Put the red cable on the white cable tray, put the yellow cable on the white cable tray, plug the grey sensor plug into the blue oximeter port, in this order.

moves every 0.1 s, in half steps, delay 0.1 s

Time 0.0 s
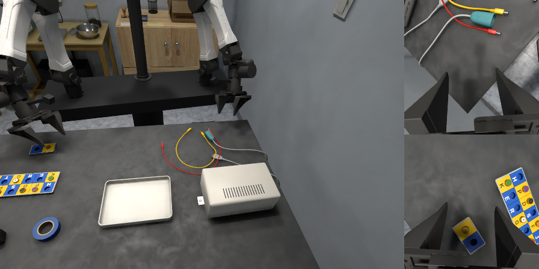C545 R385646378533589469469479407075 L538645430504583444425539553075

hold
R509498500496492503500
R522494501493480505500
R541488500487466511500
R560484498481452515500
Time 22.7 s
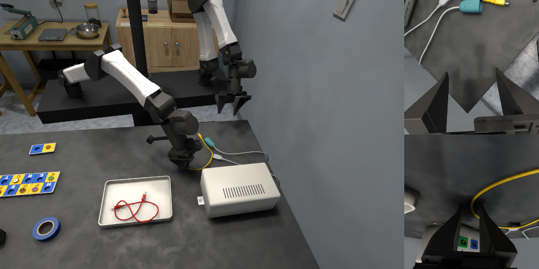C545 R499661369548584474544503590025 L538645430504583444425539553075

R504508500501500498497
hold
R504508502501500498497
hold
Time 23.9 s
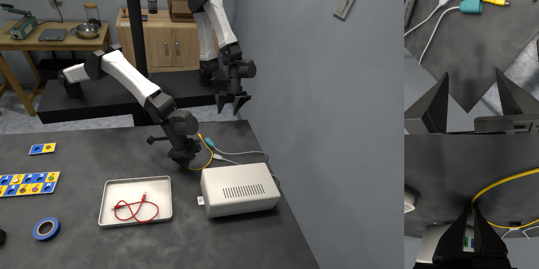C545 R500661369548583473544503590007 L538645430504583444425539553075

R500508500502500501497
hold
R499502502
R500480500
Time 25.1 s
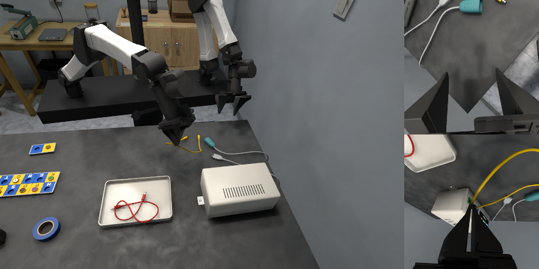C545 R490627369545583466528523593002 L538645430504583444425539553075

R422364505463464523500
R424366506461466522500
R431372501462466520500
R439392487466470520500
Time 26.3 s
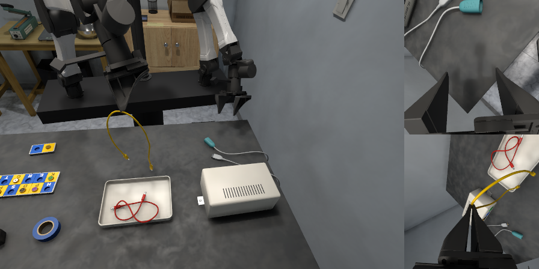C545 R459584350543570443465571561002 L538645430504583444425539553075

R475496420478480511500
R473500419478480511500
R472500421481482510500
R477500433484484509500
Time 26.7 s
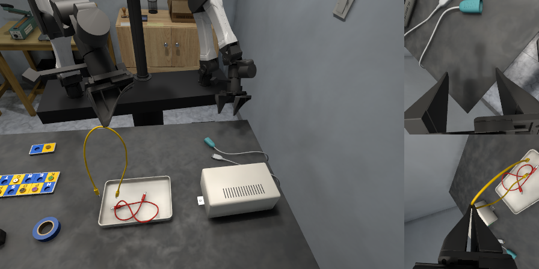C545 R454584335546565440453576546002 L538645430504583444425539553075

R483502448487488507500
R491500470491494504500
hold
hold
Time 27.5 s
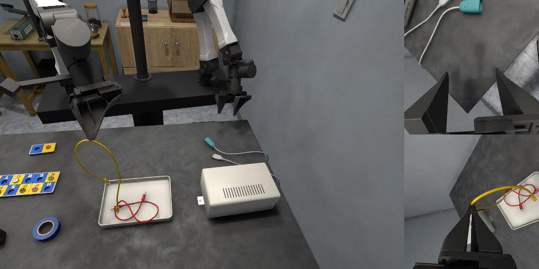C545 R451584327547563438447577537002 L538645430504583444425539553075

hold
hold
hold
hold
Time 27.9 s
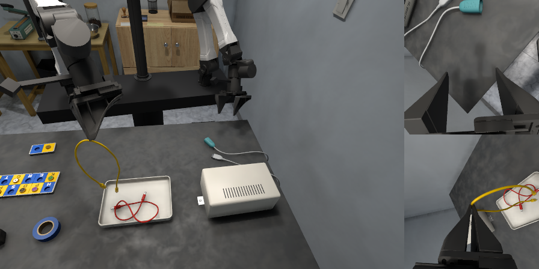C545 R451584327547563438447577537002 L538645430504583444425539553075

hold
hold
hold
hold
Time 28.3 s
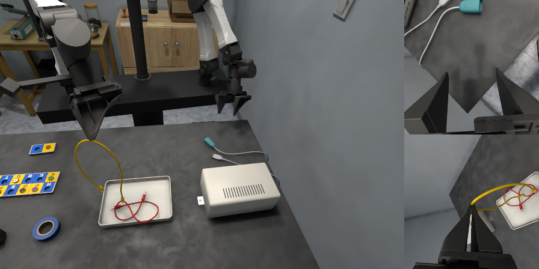C545 R451584327547563438447576537002 L538645430504583444425539553075

hold
hold
hold
hold
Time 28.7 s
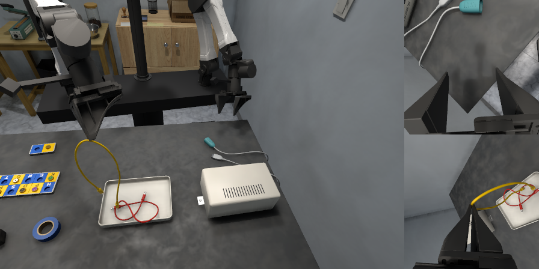C545 R451584327547563438447576537002 L538645430504583444425539553075

hold
hold
hold
hold
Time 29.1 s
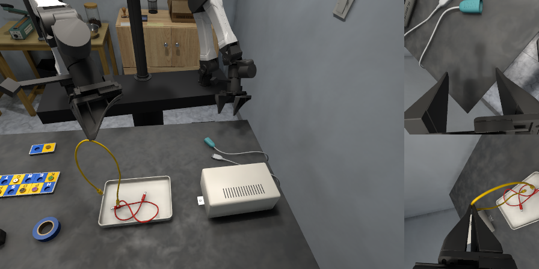C545 R451584327547563438447576537002 L538645430504583444425539553075

hold
hold
hold
hold
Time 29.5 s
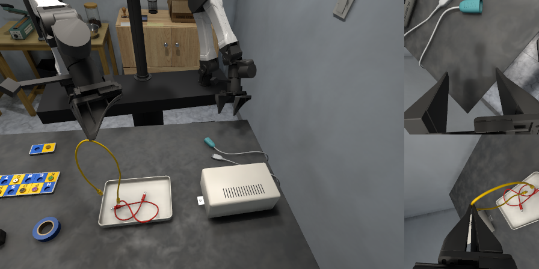C545 R451584327547563438447576537002 L538645430504583444425539553075

hold
hold
hold
hold
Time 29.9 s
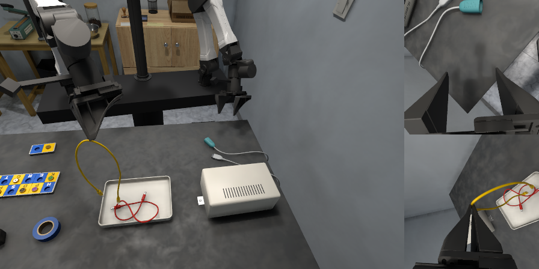C545 R451584327547563438447576537002 L538645430504583444425539553075

hold
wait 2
R502502496500498500500
R504520493501496507500
R508540493504492514500
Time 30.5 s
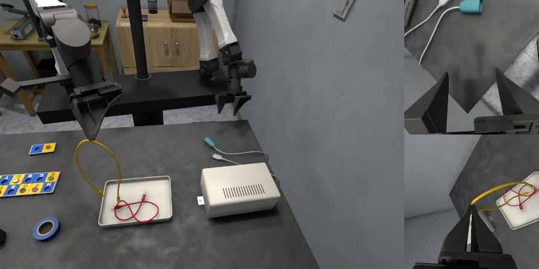C545 R451584327547563438447576537002 L538645430504583444425539553075

R516560500507488517500
R528566511507486517500
R541558525508488511500
R553546536506490506500
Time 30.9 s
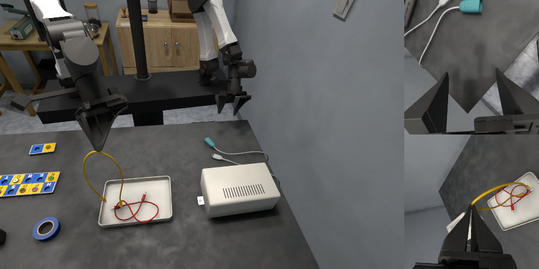C545 R454593327545569443438570536002 L538645430504583444425539553075

R558538545506490501500
R557534549507490499500
R558536552507490499500
R561536551505492498500
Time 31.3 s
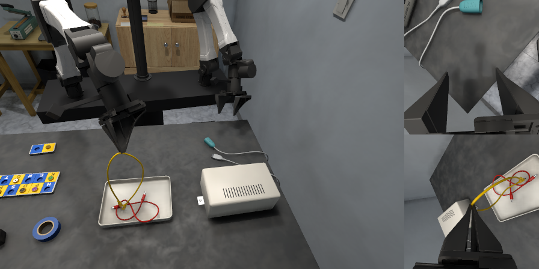C545 R464601335547573450434567535002 L538645430504583444425539553075

R561538551505492498500
R557538549508492498500
R552544535508496498500
R544550515509502496500
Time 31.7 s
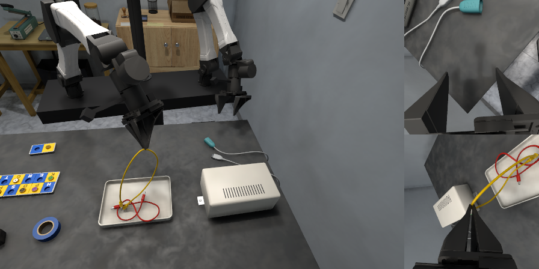C545 R475608344550574456433566534002 L538645430504583444425539553075

R528558486508510493500
R514558462508516493500
R504556447507520492500
R499556443507520490500
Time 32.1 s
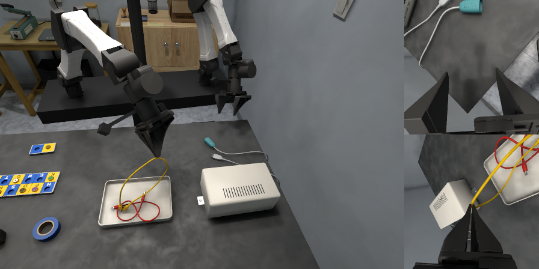C545 R481618343551575458437566541002 L538645430504583444425539553075

R505558446507520490500
R513562450507518488500
R525564461504516484500
R535566473503514481500
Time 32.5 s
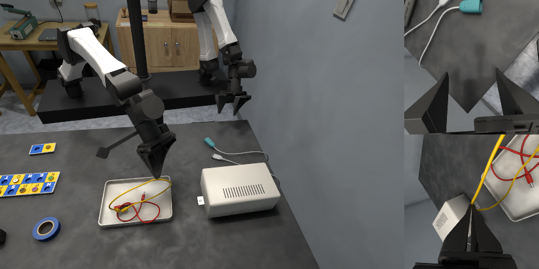C545 R482629333550574455446567551002 L538645430504583444425539553075

R519568481506516485500
R496568491509516491500
R469560503514516499500
R444552511518516505500
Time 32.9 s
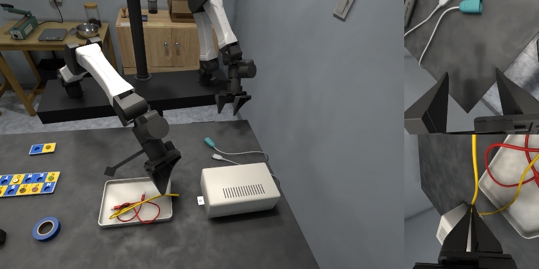C545 R485641329552571452458570558002 L538645430504583444425539553075

R428544511519516510500
R422536510519516510500
R422532510519516510500
R425532512518516512500
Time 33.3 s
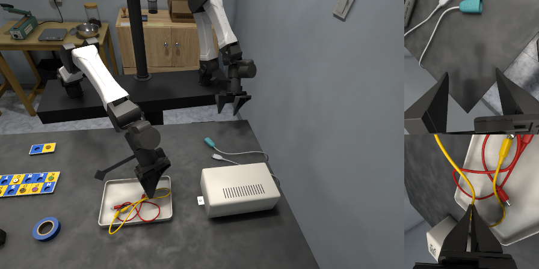C545 R474650331544578456462561570002 L538645430504583444425539553075

R435528510515514510500
R449522506512510507500
R469514503507506504500
hold
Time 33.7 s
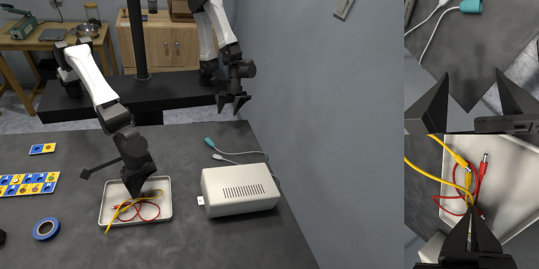C545 R462655333535585461465551578002 L538645430504583444425539553075

hold
hold
hold
hold
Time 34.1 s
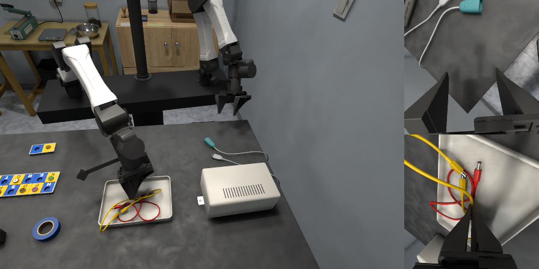C545 R460656333534586461465550579002 L538645430504583444425539553075

hold
hold
hold
hold
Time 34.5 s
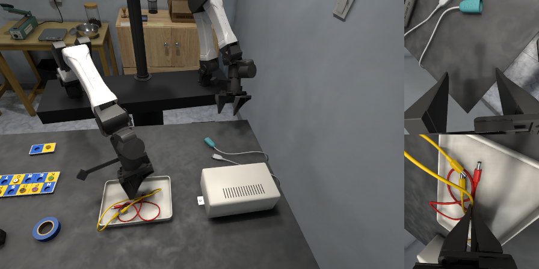C545 R460656333534586461465550579002 L538645430504583444425539553075

hold
hold
hold
hold
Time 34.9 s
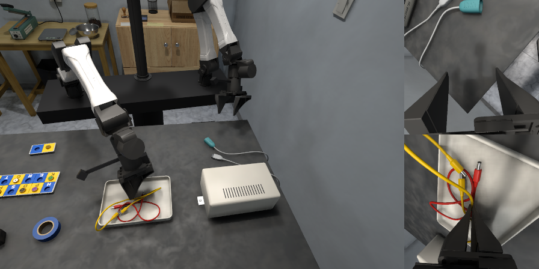C545 R460656333534586461465550579002 L538645430504583444425539553075

hold
hold
hold
hold
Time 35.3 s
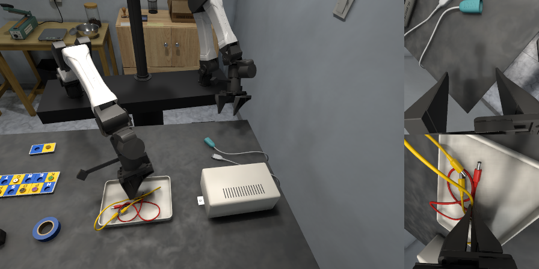C545 R460656333534586461465550579002 L538645430504583444425539553075

hold
hold
hold
hold
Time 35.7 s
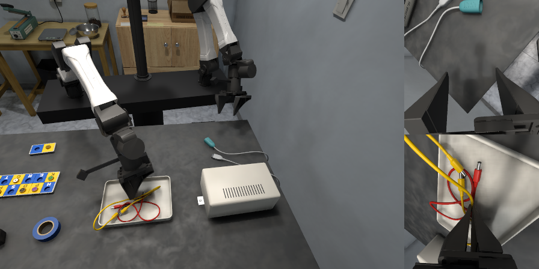C545 R460656333534586461465550579002 L538645430504583444425539553075

hold
hold
hold
hold
